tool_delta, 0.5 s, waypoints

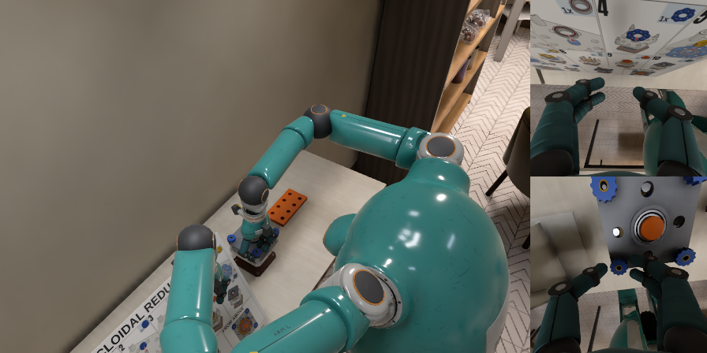R -45 956 715, 0 100 -1, 66 1 75, 31, tips 0 -24 145, 12 23 147, -12 23 147. L -139 864 490, 1 100 0, 58 -1 81, 39, tips 0 29 145, 12 -27 147, -12 -27 147. Base. Camera 1082, -2 69 73, 100 2 0

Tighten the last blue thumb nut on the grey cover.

R500500500500500506486t500507501i500492500m500490500 L500500500501500499501t500500500i500500500m500501500 B500500500
